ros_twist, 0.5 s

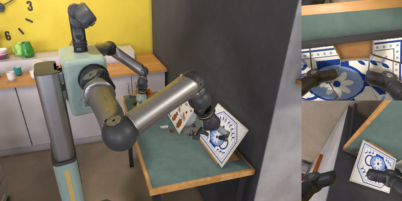R 466 -481 342, 45 14 -88, -47 88 -10, 41, tips 0 -30 130, 23 100 132, 0 28 131, -23 102 129. L 465 403 34, -11 2 -99, 31 95 -1, 37, tips 0 28 129, 23 -103 128, 0 -27 131, -23 -103 129. Base. Camera -64 -1133 903, 33 83 -44, 92 -38 -3

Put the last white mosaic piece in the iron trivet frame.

right_twist: {linear: {x: 0.000, y: -0.001, z: -0.001}, angular: {x: 0.00, y: 0.00, z: 0.00}}
right_gripper: {position: 0.041}
right_thumb: {thumb_x: 0.000, thumb_y: 0.000, thumb_z: 0.000}
right_index: {index_x: 0.000, index_y: 0.000, index_z: 0.000}
right_middle: {middle_x: 0.000, middle_y: 0.000, middle_z: 0.000}
right_ring: {ring_x: 0.000, ring_y: 0.000, ring_z: 0.000}
left_twist: {linear: {x: 0.078, y: -0.238, z: 0.042}, angular: {x: -0.04, y: -0.09, z: 0.12}}
left_gripper: {position: 0.026}
left_thumb: {thumb_x: 0.000, thumb_y: -0.002, thumb_z: 0.000}
left_index: {index_x: 0.000, index_y: 0.000, index_z: 0.000}
left_middle: {middle_x: 0.000, middle_y: 0.008, middle_z: 0.000}
left_ring: {ring_x: 0.000, ring_y: 0.000, ring_z: 0.000}
cmd_vel: {linear: {x: 0.000, y: 0.000}, angular: {z: 0.000}}
